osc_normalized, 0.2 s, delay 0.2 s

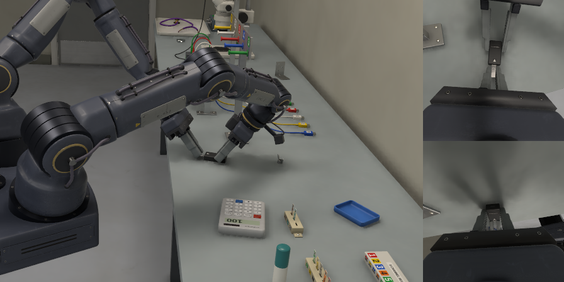R 582 -45 20, -38 41 -83, -74 -67 0, 29. L 537 4 18, 41 -46 -79, -74 -67 0, 9. Base. Camera -319 -1181 663, 56 73 -39, 81 -58 7

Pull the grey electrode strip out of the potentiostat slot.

[0.000, 0.000, 0.000, 0.000, 0.000, 0.000, 0.58, -0.008, 0.005, -0.001, 0.000, 0.000, 0.000, 0.88, 0.000, 0.000, 0.000]
